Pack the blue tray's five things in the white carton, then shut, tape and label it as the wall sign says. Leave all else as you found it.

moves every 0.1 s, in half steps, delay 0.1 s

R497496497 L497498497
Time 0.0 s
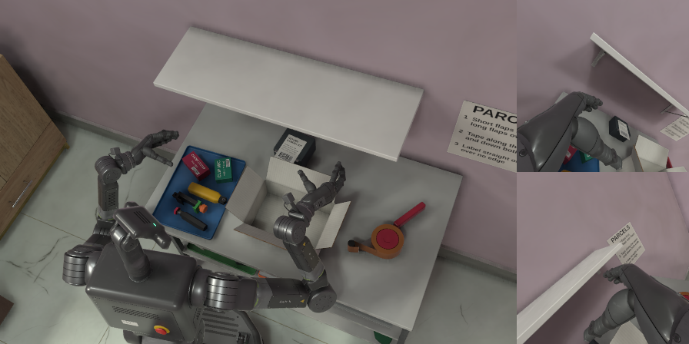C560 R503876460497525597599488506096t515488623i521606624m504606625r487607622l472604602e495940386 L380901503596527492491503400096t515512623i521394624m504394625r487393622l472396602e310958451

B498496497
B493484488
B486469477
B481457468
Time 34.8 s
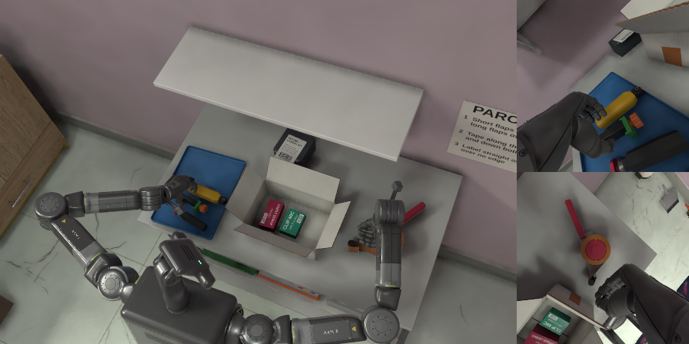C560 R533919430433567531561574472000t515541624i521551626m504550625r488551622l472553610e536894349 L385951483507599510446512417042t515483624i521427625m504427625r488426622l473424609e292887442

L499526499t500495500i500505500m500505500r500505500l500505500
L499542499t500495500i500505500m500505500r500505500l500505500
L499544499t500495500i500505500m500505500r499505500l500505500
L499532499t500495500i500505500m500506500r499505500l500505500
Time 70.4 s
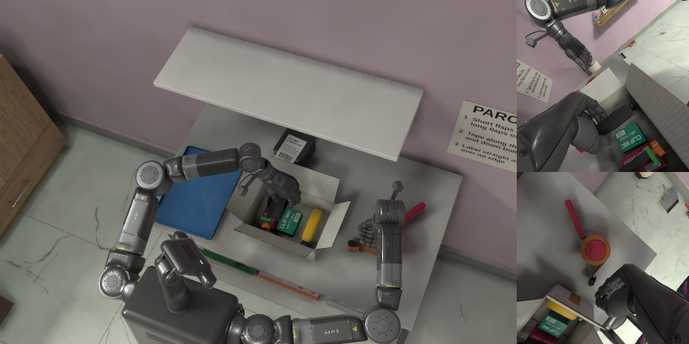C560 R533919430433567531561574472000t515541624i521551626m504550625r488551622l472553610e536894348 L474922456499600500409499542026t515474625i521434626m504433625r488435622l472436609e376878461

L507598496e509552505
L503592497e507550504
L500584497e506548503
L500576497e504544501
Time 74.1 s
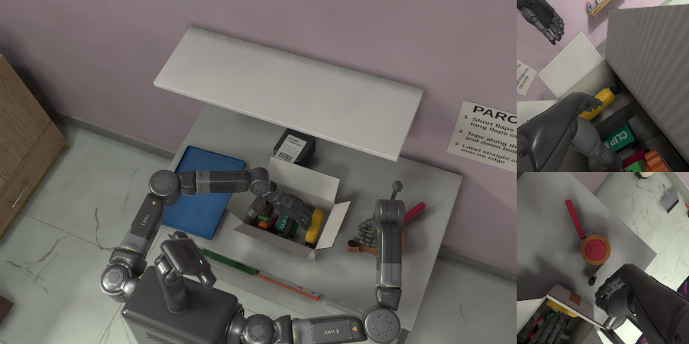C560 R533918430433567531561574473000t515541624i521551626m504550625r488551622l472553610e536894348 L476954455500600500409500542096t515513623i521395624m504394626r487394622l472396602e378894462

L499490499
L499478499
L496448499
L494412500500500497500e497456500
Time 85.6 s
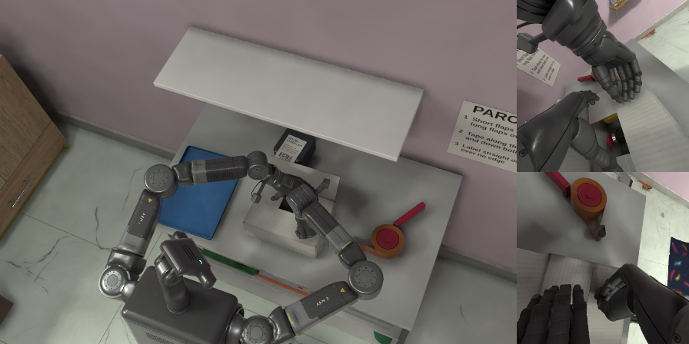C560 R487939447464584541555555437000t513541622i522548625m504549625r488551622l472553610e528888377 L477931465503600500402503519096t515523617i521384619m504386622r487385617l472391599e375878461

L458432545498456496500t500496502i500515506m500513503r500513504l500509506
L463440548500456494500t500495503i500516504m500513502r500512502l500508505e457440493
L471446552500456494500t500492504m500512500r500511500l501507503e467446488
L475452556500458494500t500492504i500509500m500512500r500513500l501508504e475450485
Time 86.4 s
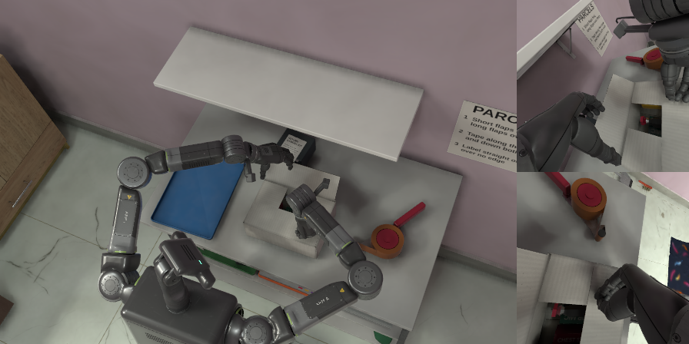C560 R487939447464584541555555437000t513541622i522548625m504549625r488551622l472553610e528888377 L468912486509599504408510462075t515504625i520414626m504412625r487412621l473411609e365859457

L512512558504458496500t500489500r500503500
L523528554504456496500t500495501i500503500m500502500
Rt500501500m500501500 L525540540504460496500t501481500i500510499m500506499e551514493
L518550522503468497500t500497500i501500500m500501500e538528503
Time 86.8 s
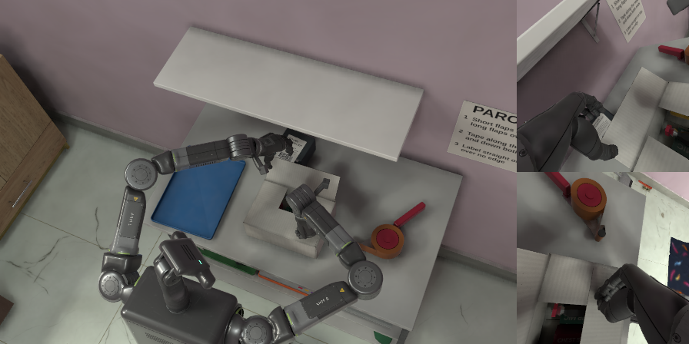C560 R487939447464584541555555437000t513540621i522548625m504548625r488551622l472553610e528888377 L472916497511599508422513439060t515493625i520419625m504417625r487415621l473413609e373859455

Rm500501500 L507558504501476499500m500499500e519534509
Rt500501500 L500562489500480500500t499504499e512538514
Re499498501 L495552476500486500500i500498500e500534514
L489530468500492500500e488516510
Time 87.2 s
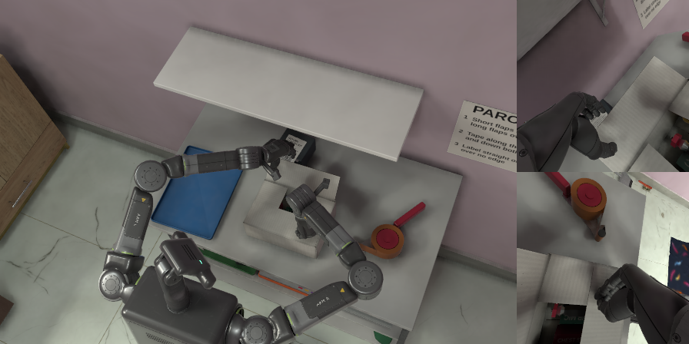C560 R487939447464584541555555437000t513540621i522547625m504548624r488551622l472553610e528889377 L473928496509599510431514429060t515491624i521416626m504416625r487415621l473413609e375866457

L483504460
L476496450
L474486446497502503500
L473480441496504504500
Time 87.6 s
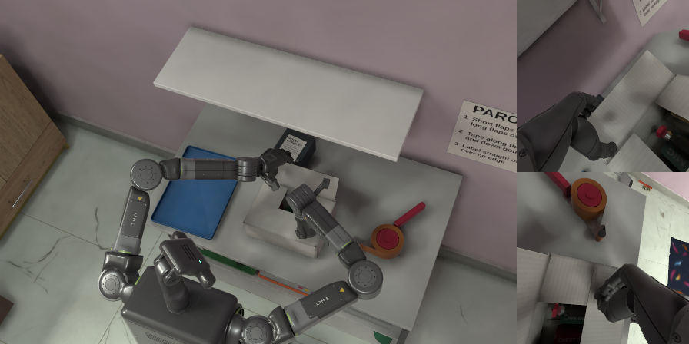C560 R487939447464584542555555437000t513540621i522548625m504548624r488551622l472553610e528888377 L469928488509599510432514428061t515490624i521413625m504416625r488415621l473413609e371863457

L473478439493504504500
L472486436495504506500i500504500e481472491
Rt501501500 L472500436493504507500i500505500e486478492
L473512439495504506500e487482493
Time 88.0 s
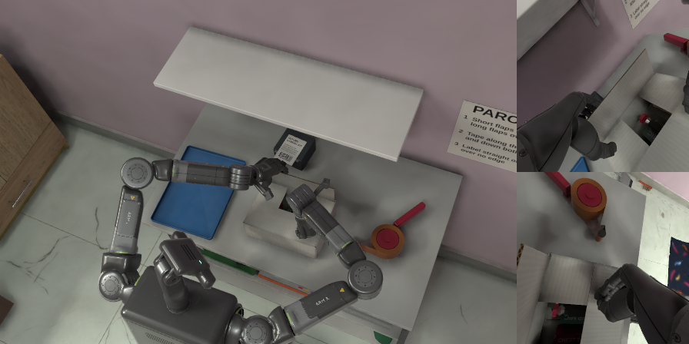C560 R487939447464584541555555437000t513540622i522548625m504548624r488551622l472553610e528888377 L464925476506600507430509429061t515490624i521412625m504416625r488415621l473413609e367857456

L474526443493504504500i501506500
L476538450495504506500i501507500
L482550458493506507500i501509500
L485560469493506507500i501510500
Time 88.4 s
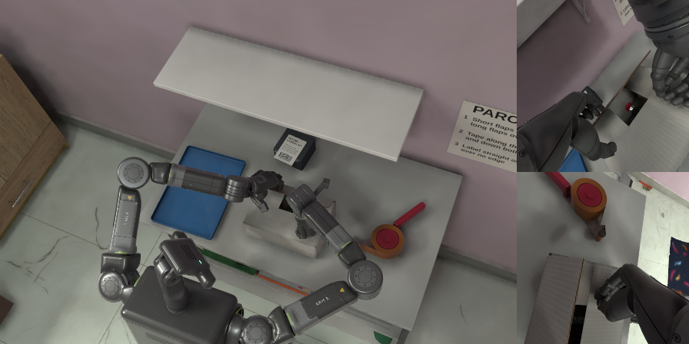C560 R487939447464584542555555437000t513540622i522548625m504548624r488551622l472553610e528888377 L460931467503600503428505430062t515490624i521412625m504415625r488415621l473413609e366857456

Ri500503501 L489556479493504507500
L494542489i500509500
L497524494497502503500
Lm500501500e502516507
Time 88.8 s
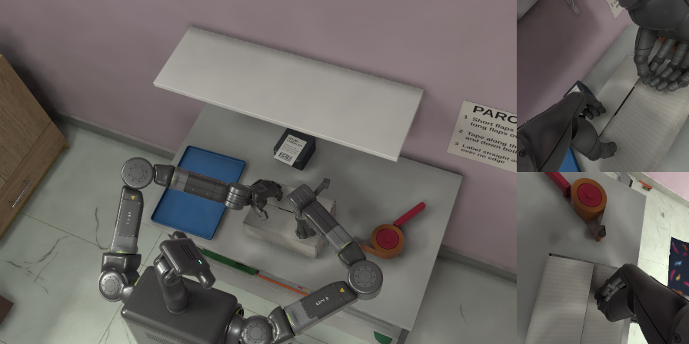C560 R487939447464584542555555437000t513540622i522548625m504548624r488551622l472553610e528888377 L459939464501600501427501431058t515490624i521419625m504415625r488415621l473413609e367861457

Li500503501
Li500502501m500501501
Lt501501501i500501501
R496500496499500499500i501503501 Li501500500
R504474496497500497500t500494501i502511503m500507502r499507501l499506501 Li500499500
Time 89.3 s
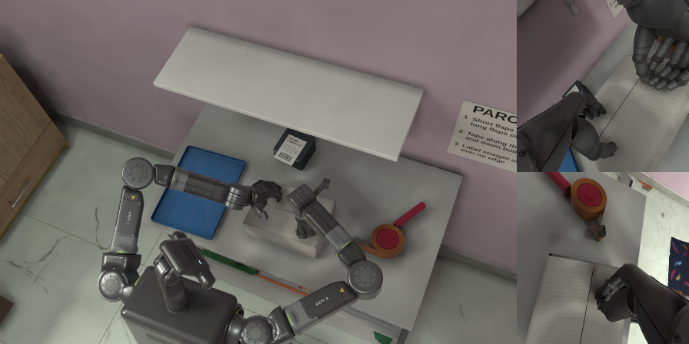C560 R487939447464584542555555437000t513540622i522548625m504548624r488551622l472553610e528888377 L459938464501600501427501432057t514490624i521420626m504416626r488415621l473413609e367862458

R520450497497498492500t500483502i501520503m500519502r499518501l499516501 Li500498500
R555448497495494482500t500476502i501525502m500523502r500520500l500522500 Li500497500m500500499
R589468496493490472500t501480501i500521499m500517500r501520499l501518499 Li500496500
R612486495490490466500t501489500i499514498m500512499l501511499e502468483 Li500496499
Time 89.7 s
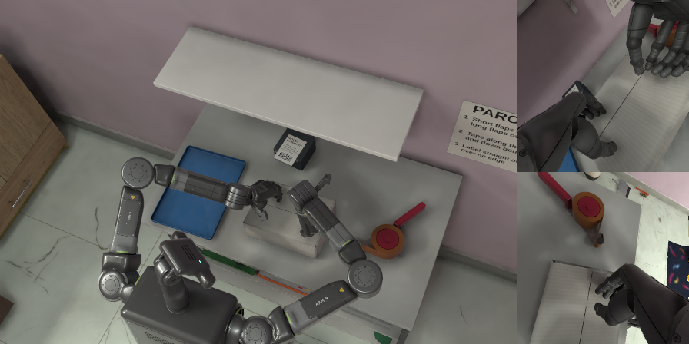C560 R494932446470587539561549437031t513522624i523568629m504568627r487568622l472571610e528884376 L459938464500600500427501432057t515490625i521419626m504416625r488415621l473413609e367862458

R616492496490490464500i498507498l501506499e501454479 L497508500t501503499i500496499
R616492496489490462500i499502499r500502500e497456486 Li500495499
R615494501489490462500i499500499e497472492 Lt502503499i500495500
R611502511489490462500t501501501 Li500495501m500500501
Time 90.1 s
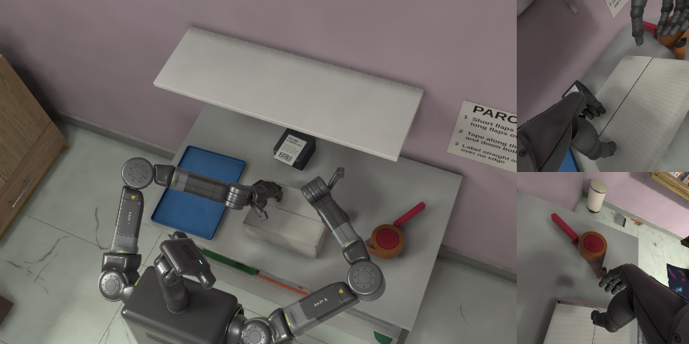C560 R517931445489595531574529439047t514515624i522578626m504576626r488577622l473579609e528877373 L459939464500600500427500432059t515490624i521416625m504416625r488415621l473413609e367862458

R610512520492490462500i499499499 Lt502503500
R609518530492488462500
R607522538492488462500 Li500499500
R607526540490488461500 Lt501503501m500499501
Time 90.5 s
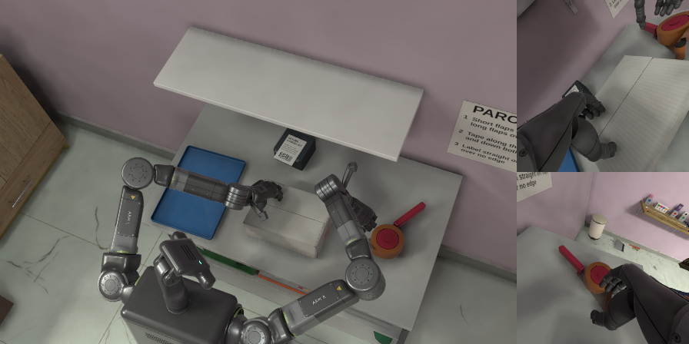C560 R540933449509597524582506444045t515516624i521576625m504576626r488578622l473580609e527878376 L459938464500600500427501432061t515491624i521414626m504416625r488415621l473413609e367862458

R606526542490490461500 Li500500499
R606528539490490461500
R605526540492488462500 Li500502500
R606528539492488462500
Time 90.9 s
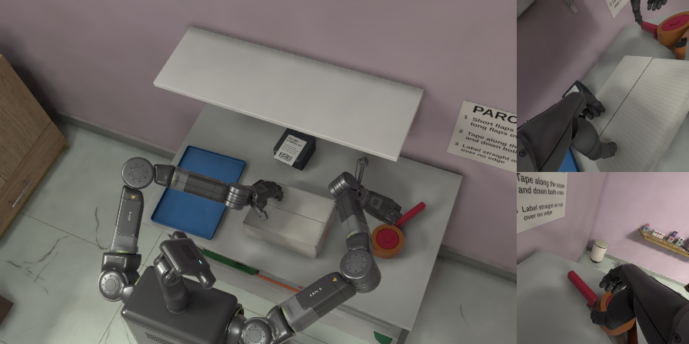C560 R561938456531593519584482450045t515517624i521576625m504576625r488578622l473580609e524882384 L459938464500600500427501432061t515491624i521414625m504417625r488415621l473413609e367862458

R599524538492488465500
R572518529493492472500 Lm499498500
R540510518497494483500
R514504508 Lt501502500
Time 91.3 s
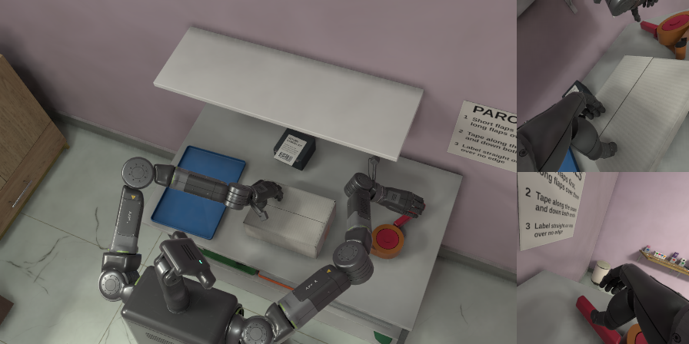C560 R579942462548586516582462457045t515517624i521576625m504576625r488578622l473580609e520888391 L459938464500600500427500432060t515491624i521415625m504417625r488415621l473413609e367862458

Lm500497501
hold
Li500501500
hold
hold
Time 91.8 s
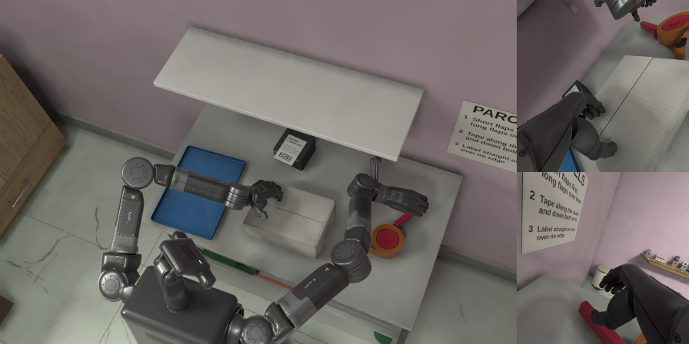C560 R581943463549585516582461457045t515517624i521576625m504576625r488578622l473580609e520889392 L459938464500600500427501432060t515491624i521416625m504416625r488415621l473413609e367862458

hold
R499500501
hold
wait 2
R497524497
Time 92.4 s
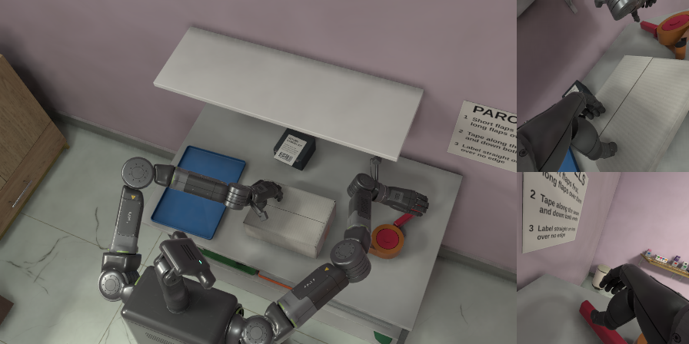C560 R581943463549585516582461457045t515517624i521576625m504576625r488578622l473580609e519889392 L459938464500600500427501432060t515491624i521416625m504416625r488415621l473413609e367862458

R498552496
R503566491
R508554488
R515532478499498499500
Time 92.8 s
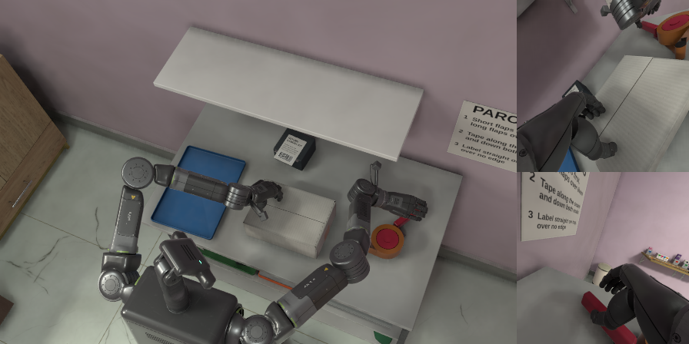C560 R582954462549585516582461457045t515517624i521576625m504576625r488578622l473580609e519895393 L459938464500600500427501432060t515491624i521416625m504416625r488415621l473413609e367862458

R522512468497498500500
R531498455494496500500 Lt500502500
R538494445490494502500
R539496432487490502500
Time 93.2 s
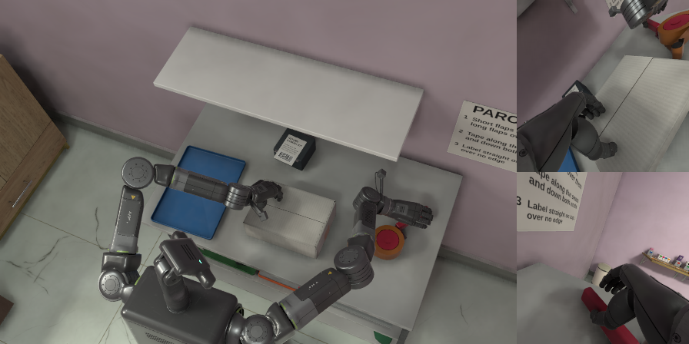C560 R587955455549586514583460461045t516516625i521576625m504576625r488578622l473580609e523894387 L459938464500600500427501432060t515491624i521416625m504416625r488415621l473413609e367862458

R537496425487490502500
R529496420487490502500t499501500 Lm500497500
R521496419486490500500
R510496416486490500500 Lm500497501
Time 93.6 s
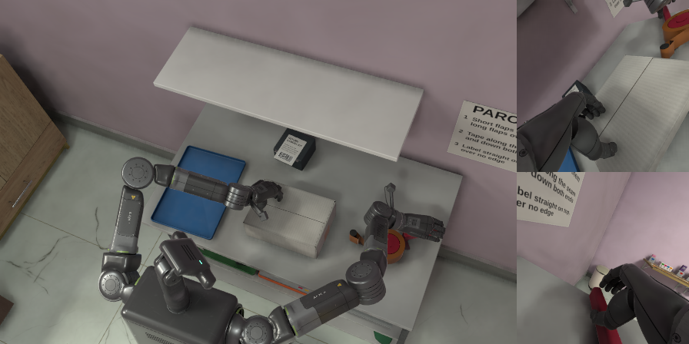C560 R593955440547588510586458470045t516517625i521576625m504576625r488578622l473580609e530891373 L459939464500600500427500432060t515491624i521416625m504415625r488415621l473413609e367862458

R503498415486490500500e528500411 Lt500501500
R493496414486490503500e525504406
R486496416486490503500
R475496422487490502500t499500499
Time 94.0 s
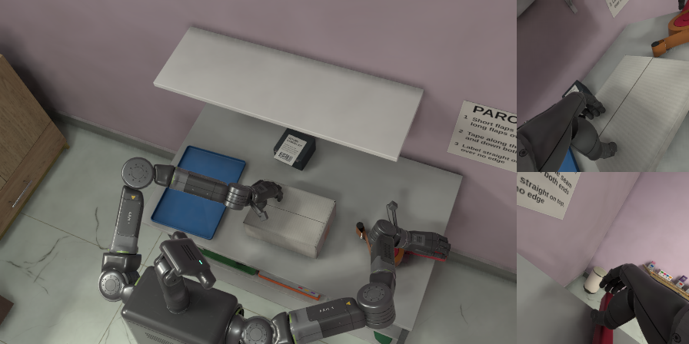C560 R593955424545589505588457480044t515517625i521576625m504576625r488578622l473580609e535890355 L459938464500600501427501432060t515491624i521416625m504415625r488415621l473413609e367862458

R468498426487490502500
R464498433487490502500t499499500e505514422
R466494446489490503500e501516429
R479474467492484506500 Lm500499501
